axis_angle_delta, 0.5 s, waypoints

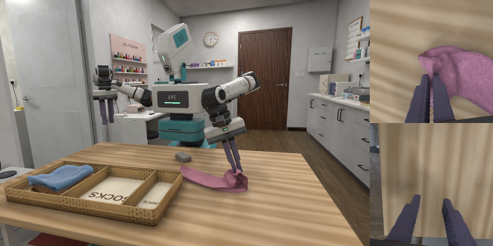R 400 -250 943, 0 0 -100, 100 5 0, 39. L 532 458 841, -13 27 -95, 43 -85 -30, 6. Base. Camera 1221 607 1137, -88 -43 -19, -44 90 -3

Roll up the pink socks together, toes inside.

right position: 0.0 0.0 0.0; rotation: 0.89 0.46 -0.01 0.1
left position: 2.1 -4.2 -2.8; rotation: 0.88 0.42 -0.23 22.7; gripper: 2.6
base: 0.0 0.0 0.0
